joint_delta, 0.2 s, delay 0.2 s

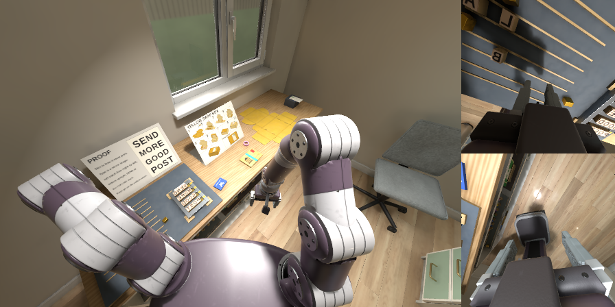R joints -15 23 12 132 0 14 15, 329 -117 179, 0 0 -100, 0 -100 0, 94. L joints 64 17 58 91 3 15 0, 199 463 83, 1 -2 -100, 92 -40 1, 31. Torso joints 758. Base. Camera 20 8 852, 67 5 -74, 8 -100 0

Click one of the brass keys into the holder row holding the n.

R500500500500498500502500 L666626420358465592800500 B500500500
